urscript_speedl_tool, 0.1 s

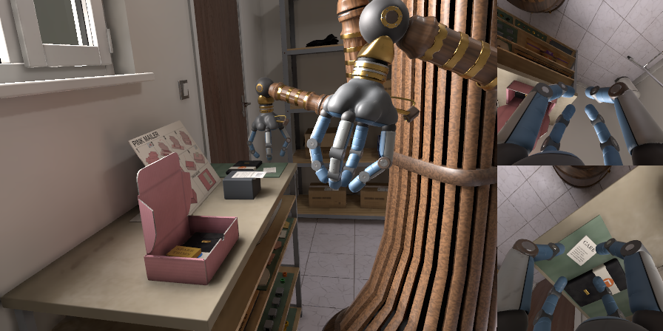R 61 371 1603, 0 100 0, -100 0 6, 86, tips 0 -53 179, 53 0 179, 0 52 179, -53 0 179. L 153 213 672, -30 95 -9, 83 22 -51, 36, tips 0 28 179, 28 0 179, 0 -28 178, -28 0 179. Base. Camera 454, -2 25 97, 100 8 0

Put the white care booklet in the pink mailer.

speedl(in_tool([0.024, -0.003, 0.103, 0.01, -0.01, -0.09]), a=5) # right
rq_move(143) # right
set_thumb([0.000, 0.000, 0.000]) # right
set_index([0.000, 0.000, 0.000]) # right
set_middle([0.000, 0.000, 0.000]) # right
set_ring([0.000, 0.000, 0.000]) # right
speedl(in_tool([0.000, 0.000, 0.000, 0.00, 0.00, 0.00]), a=5) # left
rq_move(208) # left
set_thumb([0.000, 0.000, 0.000]) # left
set_index([0.000, 0.000, 0.000]) # left
set_middle([0.000, 0.000, 0.000]) # left
set_ring([0.000, 0.000, 0.000]) # left
set_base([0.000, 0.000, 0.00])
